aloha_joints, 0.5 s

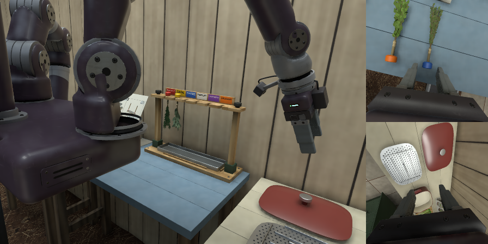R joints 45 3 36 103 -1 12 49, 363 -489 1121, 31 -31 -90, 95 0 32, 60. L joints 43 33 69 97 -24 -41 163, 290 321 853, 42 3 -90, 8 -100 0, 48. Torso joints 831. Base. Camera -201 -537 1277, 79 56 -26, 59 -81 5
[0.749, 0.568, 1.196, 1.693, -0.417, -0.714, 2.841, 0.51, 0.781, 0.057, 0.622, 1.800, -0.010, 0.213, 0.852, 0.64, 0.831, 0.000, 0.000, 0.000]

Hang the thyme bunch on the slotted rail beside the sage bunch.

[0.726, 0.631, 1.193, 1.632, -0.403, -0.714, 2.851, 0.51, 0.781, 0.057, 0.622, 1.800, -0.012, 0.213, 0.854, 0.64, 0.831, 0.000, 0.000, 0.000]
